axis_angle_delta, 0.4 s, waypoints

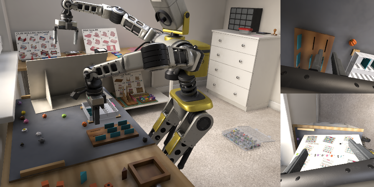R 587 -318 317, 15 0 -99, -88 -45 -13, 110. L 465 216 71, 1 0 -100, 18 -98 1, 24. Base. Camera 501 1127 551, -23 -90 -37, -97 24 1

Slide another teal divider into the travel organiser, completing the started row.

right position: 0.0 0.0 0.0
left position: -0.8 8.6 -0.6; rotation: 0.38 0.92 0.07 0.4
